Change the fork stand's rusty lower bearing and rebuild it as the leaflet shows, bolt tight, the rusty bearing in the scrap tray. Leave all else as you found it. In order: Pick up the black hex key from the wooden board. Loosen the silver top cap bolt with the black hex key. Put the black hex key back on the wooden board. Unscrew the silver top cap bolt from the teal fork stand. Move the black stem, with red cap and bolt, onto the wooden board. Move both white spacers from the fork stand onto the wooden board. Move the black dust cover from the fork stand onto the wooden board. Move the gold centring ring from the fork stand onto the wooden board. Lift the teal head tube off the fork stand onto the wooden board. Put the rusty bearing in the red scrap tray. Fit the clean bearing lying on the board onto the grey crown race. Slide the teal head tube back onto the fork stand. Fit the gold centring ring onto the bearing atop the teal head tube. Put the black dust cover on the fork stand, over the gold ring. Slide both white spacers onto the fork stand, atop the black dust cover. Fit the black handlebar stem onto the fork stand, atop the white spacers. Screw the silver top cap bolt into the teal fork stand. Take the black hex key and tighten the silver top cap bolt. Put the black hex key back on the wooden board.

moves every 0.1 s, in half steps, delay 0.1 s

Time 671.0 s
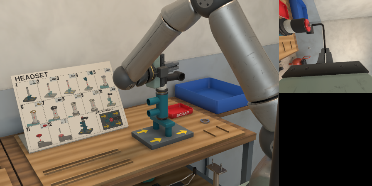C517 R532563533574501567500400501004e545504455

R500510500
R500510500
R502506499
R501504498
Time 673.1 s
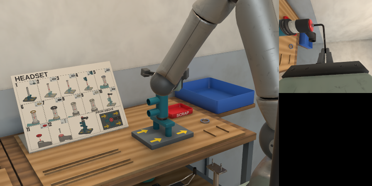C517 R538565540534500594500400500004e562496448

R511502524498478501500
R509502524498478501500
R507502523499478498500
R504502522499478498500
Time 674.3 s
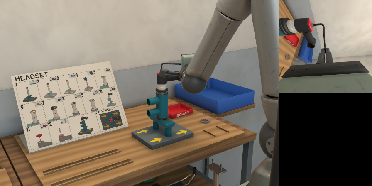C517 R541565548502499600499400499004e573493445

R499492496
R500486500
R500484500
R500490500
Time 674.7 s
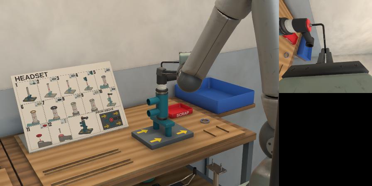C517 R540563547506499600498400499004e573493444

R500496500
hold
hold
R519486501499512511500
R540474503497524526500
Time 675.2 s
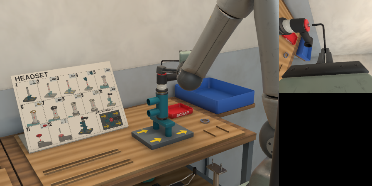C517 R540562547506499600498400499004e574493443

R557482509495542547500
R565500515491558563500
R563512515489566572500
R563518511490570574500
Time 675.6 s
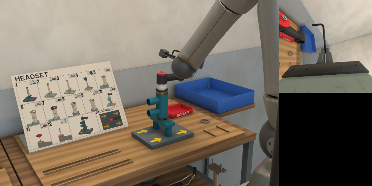C517 R552559549534510594530405499004e575493442

R557530511488568574500
R550540508488568574500
R543556504488568574500
R531574499490566574500
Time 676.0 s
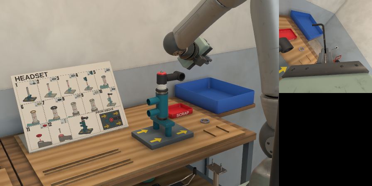C517 R565565551561545565572434478004e572494447

R518598497491562569500
R505616494490558565500
R496622493491554561500
R493622492491550555500
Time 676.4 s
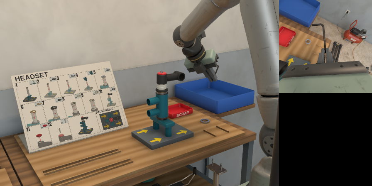C517 R569586551551580532578473443004e569497458

R490622493494544550500e491526557
R490620495494538543500
R494616495497526532500
R498610499497516520500
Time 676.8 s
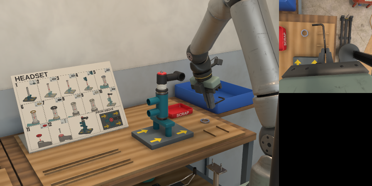C517 R567613550525596513560496420004e567502471

R497588497498508509500
R498564499
R499542498
R499530498
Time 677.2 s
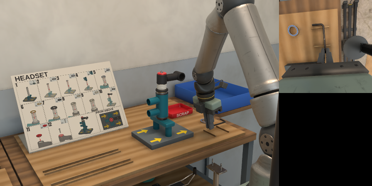C517 R567633549517598511553500415004e566509482

R500522500
R500518500
R500510500
hold
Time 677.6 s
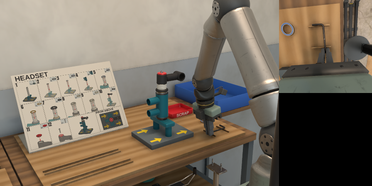C517 R567638549517598511553500415004e564512485

hold
hold
R500500500500500500520
hold
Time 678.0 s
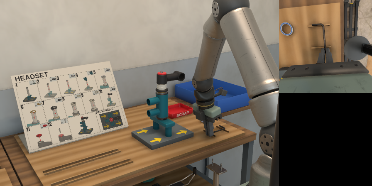C517 R567639549517598511553500415005e564512485

hold
hold
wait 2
R500480500501514502494
R500456500503534503500
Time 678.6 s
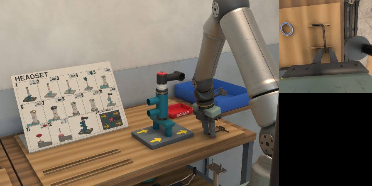C517 R567638549517598510552500415024e564512485

R499426498504556505500
R499404498504576505500
R499388498506588507500
R499382498507596508500e502472448
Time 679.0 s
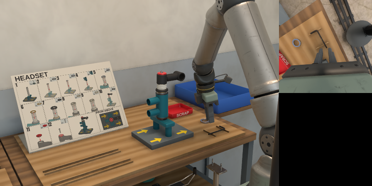C517 R567620549517598506507505400018e565506477

R499380498505598509500
R496380499505598509500
R489382499505600509500
R479388500505602509500
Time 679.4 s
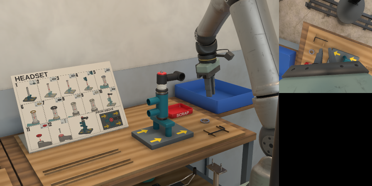C517 R566594549511599500437507423018e567501466

R455406503505602509500
R432426503505604509500
R414452504506604507500
R410474505504604505500
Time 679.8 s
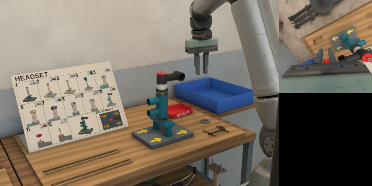C517 R555574549503600499400503491018e566499462

R421486506503606503500
R435490504502606501500e454514501
R444490502502606501500
R449492502501606502500
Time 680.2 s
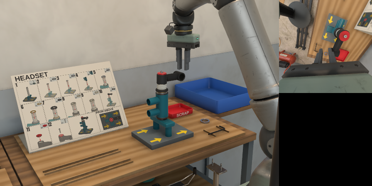C517 R538571550501600500424501565018e557502462

R457492504501604502500
R459492503500604500500
R459494501500606500500
R461496501500606500500
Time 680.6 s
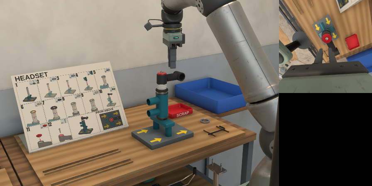C517 R528569550500600500495500600018e549505462

R463498502500606500500e454524499
R467500501500602500500e454526499
R477510500500588500500
R490518501500570500500
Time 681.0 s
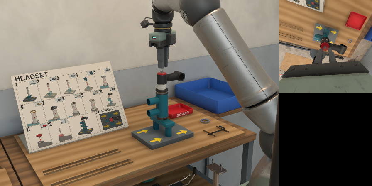C517 R520569550500600500567500575018e539510462

R496522501500544500500
R498522501500522500500
R502514499500510500500
hold
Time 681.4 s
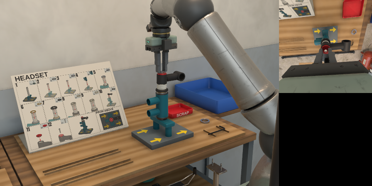C517 R520573550500600500586500552018e535513461

hold
hold
R500500500500500500482
hold
hold
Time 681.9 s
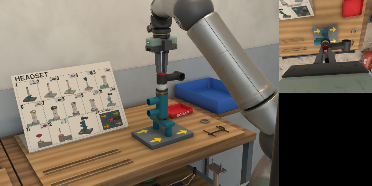C517 R520574550500600500586500551009e535513461

hold
R500500500500472500500
R498500501500426500500
R498500501500394500500
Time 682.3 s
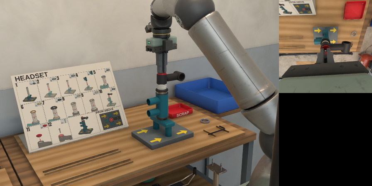C517 R520574550500600500576500565008e536512462

R498500501500384500500
R498500501501384502500
R498500501501384502500
R498500499500384500500
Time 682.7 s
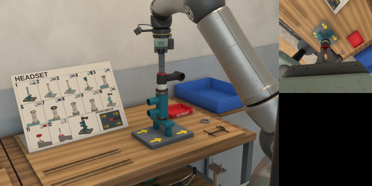C517 R520574551500600500499500600008e542509463

R498500499500384500500
R498500499498384501500e519494507
R498500499498382501500
R499500498498382501500
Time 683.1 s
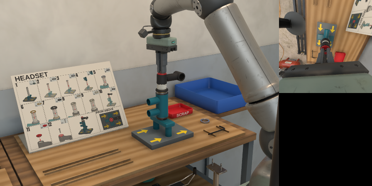C517 R520574551501600500422500562008e548507465

R499500498498384501500
R499500498498384501500
R499500498498384501500
R499500498498384501500
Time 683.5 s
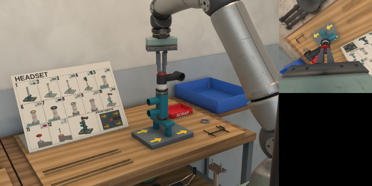C517 R520573551500600500402500478008e552505467

R499500498500382500500
R499500498500384500500
R501500498498384501500e510498505
R501500498498384501500
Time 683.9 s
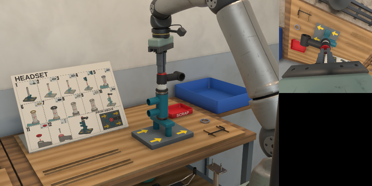C517 R519573551500600500456500410008e557505469

R501500498500384500500
R501500498500384500500
R502500499500384500500
R500500500500384500500
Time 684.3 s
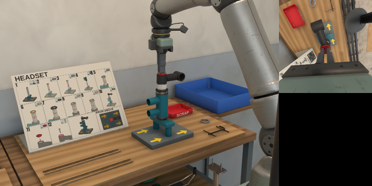C517 R519573551500600500542500409008e560504470

R500500500500382500500
R500500500500382500500
R500500500500384500500
R500500500500404500500
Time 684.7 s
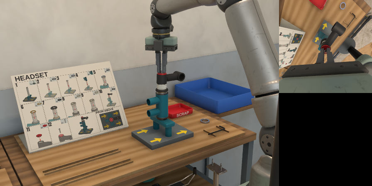C517 R520573550500600500597500477008e563504472

R500500500500440500500
R500500500500464500500
R498500501500470500500
R498500501500472500500
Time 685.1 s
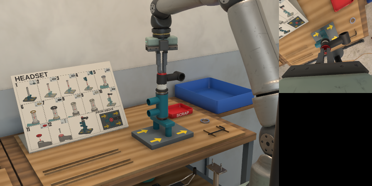C517 R520573550500600500598500521008e565504473

R498500501500472500500
R498500501500470500500
R498502501500470500500e530504518
R498500501501478502500e543506525
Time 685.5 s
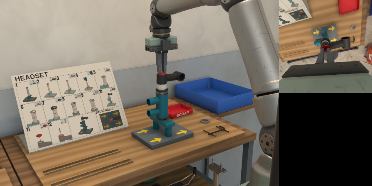C517 R520573550501600500591499542008e566504474

hold
hold
R498500501500500500500
hold
hold
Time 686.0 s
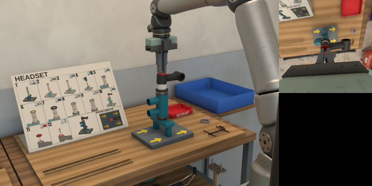C517 R520573550500600500587500549008e572505477

R498500501500500500510
hold
hold
hold
R500500500500528500500
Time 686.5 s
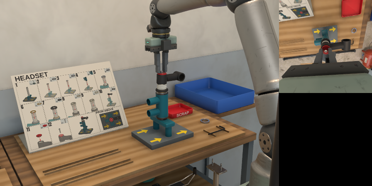C517 R519573551500600500587500549018e571505477

R500500500500574500500
R500500500502606499500
R500500500502616499500
R500498500500616500500
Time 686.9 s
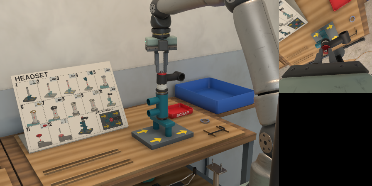C517 R519573551500600500600500502018e570505476

R502500499500616500500
R500500500500616500500
R500500500500616500500
R500500500500618500500
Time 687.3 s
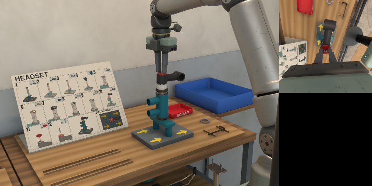C517 R520573550500600500565500424018e567504474

R500500500500618500500
R500500500500616500500
R500500500500616500500
R500500500500616500500
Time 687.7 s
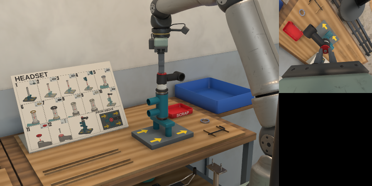C517 R520573551500600500481500402018e563504472

R500500500500616500500
R500502500500616500500
R500500500500616500500
R500500500500616500500
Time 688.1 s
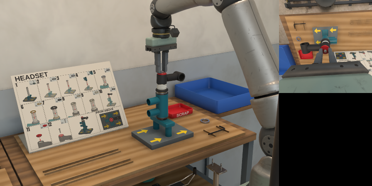C517 R520573551500600501412500453018e560504470

R500500500500616500500
R500500500500618500500
R500500500500618500500
R500500500500616500500
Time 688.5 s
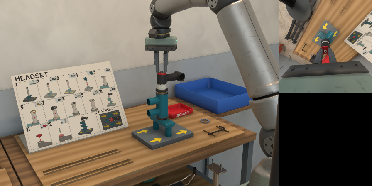C517 R520573551500600500408500539018e557505469

R500500500500616500500
R500500500500616500500
R500500500500616500500
R500500500500616500500
